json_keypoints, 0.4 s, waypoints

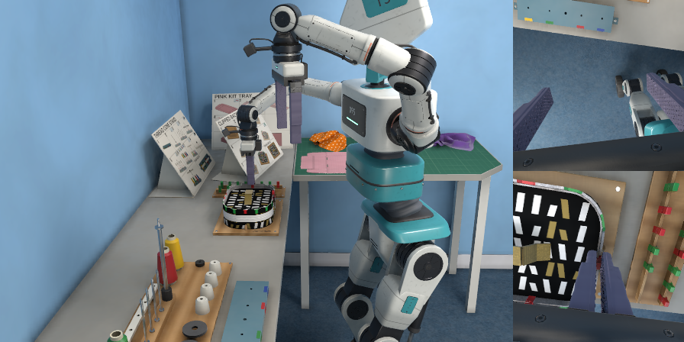R 429 -309 100, 0 0 -100, -28 -96 0, 7. L 430 330 462, 0 0 -100, 0 -100 0, 128. Base. Camera 705 1496 790, -15 -93 -34, -98 18 -4
{"right": {"points": [429.2, -309.0, 220.3, 432.5, -296.2, 100.2, 424.9, -322.1, 100.3]}, "left": {"points": [430.3, 329.7, 582.3, 430.4, 255.6, 462.4, 430.3, 403.6, 462.2]}, "base": [0.0, 0.0, 0.000]}

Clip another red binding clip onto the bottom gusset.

{"right": {"points": [429.0, -309.0, 224.8, 431.5, -299.5, 104.8, 425.9, -318.7, 104.8]}, "left": {"points": [430.3, 329.5, 582.9, 430.5, 255.4, 462.9, 430.4, 403.4, 462.8]}, "base": [-0.3, 0.0, 0.000]}
